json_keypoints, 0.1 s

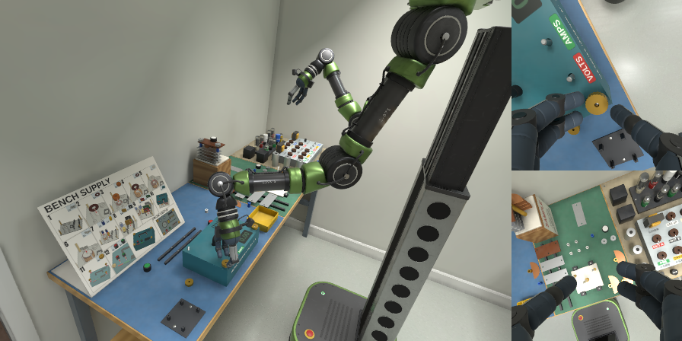R 534 -266 1243, 37 -4 -93, -26 -96 -6, 42, tips 0 -30 145, 12 29 147, -12 29 146. L 435 491 913, 4 -2 -100, -82 57 -4, 28, tips 0 23 145, 12 -22 146, -12 -22 147. Base. Camera 123 1056 1556, 35 -82 -46, -90 -44 9
{"right": {"points": [489.8, -260.9, 1354.1, 542.2, -235.9, 1244.7, 526.4, -295.4, 1240.9], "thumb": [0.0, -29.9, 145.3], "index": [11.5, 29.0, 146.9], "middle": [-11.5, 28.9, 146.4]}, "left": {"points": [430.8, 493.4, 1032.7, 415.6, 504.8, 911.8, 454.6, 477.6, 913.7], "thumb": [0.0, 23.1, 145.2], "index": [11.5, -21.7, 146.5], "middle": [-11.5, -21.7, 146.5]}, "base": [0.0, 0.0, 0.000]}

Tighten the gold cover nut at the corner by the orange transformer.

{"right": {"points": [489.6, -261.2, 1354.2, 541.9, -236.1, 1244.8, 526.1, -295.6, 1241.0], "thumb": [0.0, -30.1, 145.3], "index": [11.5, 28.7, 146.9], "middle": [-11.5, 28.6, 146.2]}, "left": {"points": [429.2, 492.1, 1027.7, 412.4, 492.4, 906.5, 460.0, 494.1, 909.3], "index": [11.5, -21.4, 146.4], "middle": [-11.5, -21.5, 146.4]}}
